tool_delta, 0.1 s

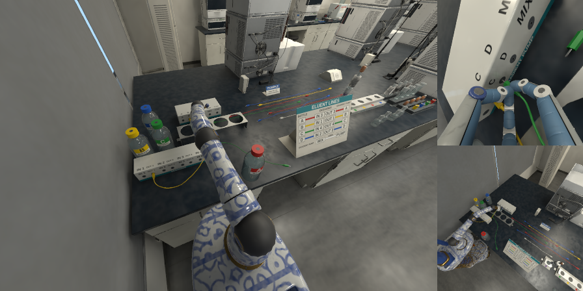R -160 671 850, -17 79 59, 22 62 -76, 0, tips 0 -1 139, 10 2 144, -10 4 144. Base. Camera 723, 0 75 66, 100 0 0

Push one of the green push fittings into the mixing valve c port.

R500500502501500500526t500514491i467485472m531484472 B500500500
